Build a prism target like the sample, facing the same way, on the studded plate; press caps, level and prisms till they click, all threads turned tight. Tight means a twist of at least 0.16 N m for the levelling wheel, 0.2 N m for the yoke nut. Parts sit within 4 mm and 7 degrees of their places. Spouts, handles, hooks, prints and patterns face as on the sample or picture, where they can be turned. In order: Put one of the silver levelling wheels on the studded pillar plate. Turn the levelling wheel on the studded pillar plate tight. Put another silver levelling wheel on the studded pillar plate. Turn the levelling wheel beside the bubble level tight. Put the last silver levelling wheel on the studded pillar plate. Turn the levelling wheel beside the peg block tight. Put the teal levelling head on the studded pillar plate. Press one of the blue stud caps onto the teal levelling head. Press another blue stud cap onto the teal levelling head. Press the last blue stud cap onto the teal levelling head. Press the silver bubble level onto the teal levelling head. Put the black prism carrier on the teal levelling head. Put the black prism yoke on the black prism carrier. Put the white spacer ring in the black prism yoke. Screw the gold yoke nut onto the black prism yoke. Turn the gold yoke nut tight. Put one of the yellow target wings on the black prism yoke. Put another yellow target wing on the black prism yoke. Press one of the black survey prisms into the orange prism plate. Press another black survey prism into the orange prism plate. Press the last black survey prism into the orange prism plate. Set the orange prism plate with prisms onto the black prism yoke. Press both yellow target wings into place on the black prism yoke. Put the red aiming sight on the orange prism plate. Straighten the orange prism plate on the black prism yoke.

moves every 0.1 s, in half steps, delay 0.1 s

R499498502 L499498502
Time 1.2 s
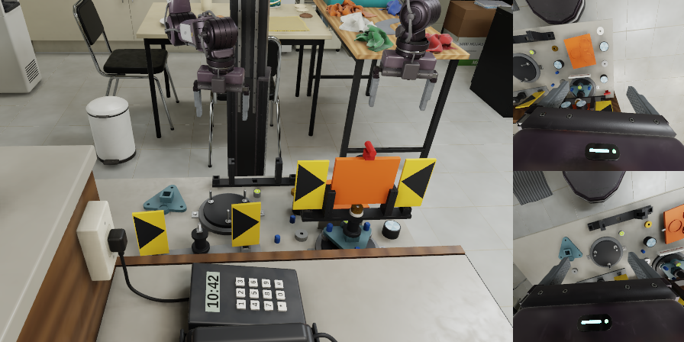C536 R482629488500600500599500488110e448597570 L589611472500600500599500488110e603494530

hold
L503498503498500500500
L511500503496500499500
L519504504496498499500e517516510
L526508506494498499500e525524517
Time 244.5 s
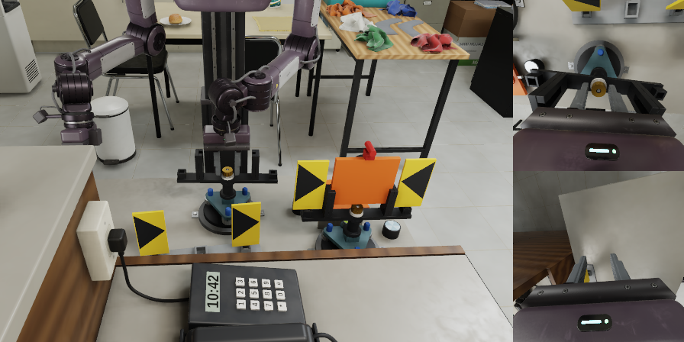C536 R402652446502594466495534594044e424596547 L487657463500600501401500485037e537599534

L502500501500396500500
L500498502500398500500
L500498502500398500500
L502500501500396500500
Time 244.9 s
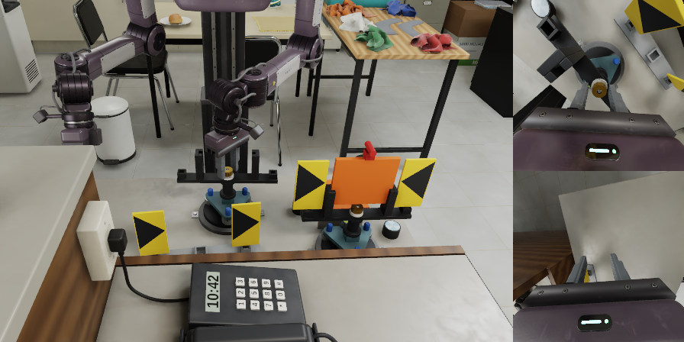C536 R402652446502594466495535594044e424596547 L487657463500600500442500419037e539599536

L500500502500396500500
L500498502500396498500
L502498501500396498500
L502500501500398500500
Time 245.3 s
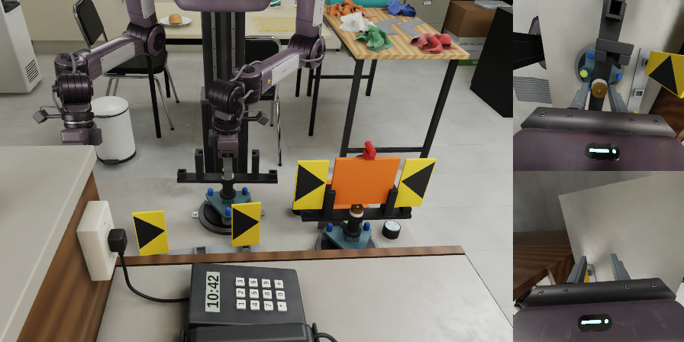C536 R402652446502594466495535594044e424596547 L486657463500600500519500402037e541599536

L502500501500398500500
L500498502500396500500
L500498502500396500500e495500481
L500498502500398500500
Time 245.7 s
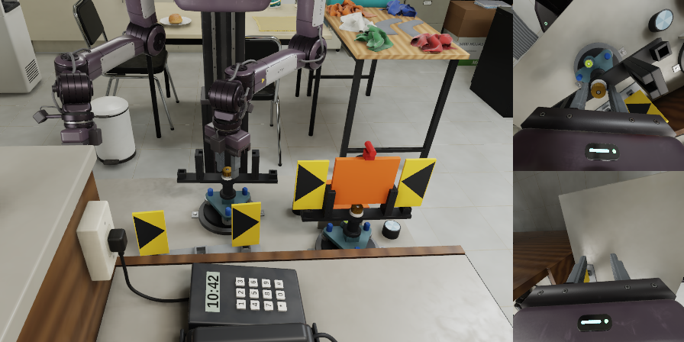C536 R402652446502594466495534594044e424596547 L487657463500600501584500446037e541599534

L502500501500398498500
L502500501500396498500
L502498501500396500500
L500498502500396500500
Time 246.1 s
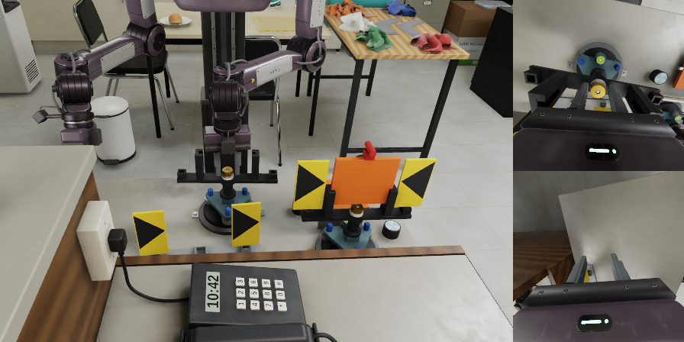C536 R402652446502594466495534594044e424596547 L487657463500600500597500523037e539599530

L501498504500398500500
L503500503500396500500e489498488
L500500502500396500500e493498496
L502498501500398500500e498498499
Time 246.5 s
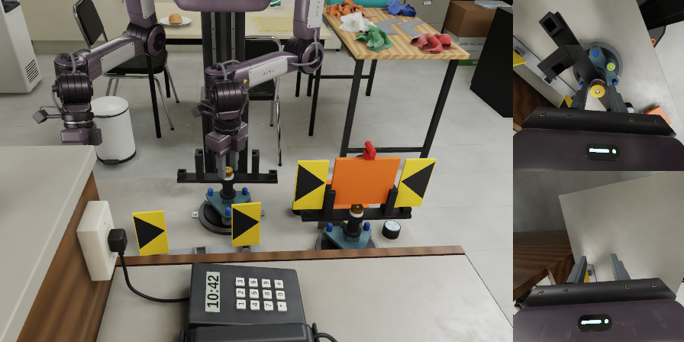C536 R402652446502594466495535594044e424596547 L487657463500600500551500586037e537599526

L502498501500398500500e500500498
L502500501500396500500e500500500
L502500501500396500500e500500500
L502498501500396500500e500498500
